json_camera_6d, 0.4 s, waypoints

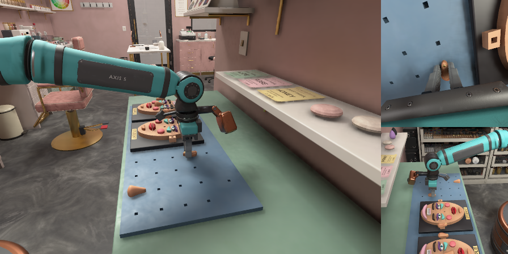R -9 84 722, 1 90 43, -17 -42 89, 18. Camera 418, -1 -90 -43
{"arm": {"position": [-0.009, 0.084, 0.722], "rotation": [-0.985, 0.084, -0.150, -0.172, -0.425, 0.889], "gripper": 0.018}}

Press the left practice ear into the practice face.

{"arm": {"position": [-0.027, 0.022, 0.712], "rotation": [-0.985, 0.085, -0.150, -0.172, -0.425, 0.889], "gripper": 0.000}}
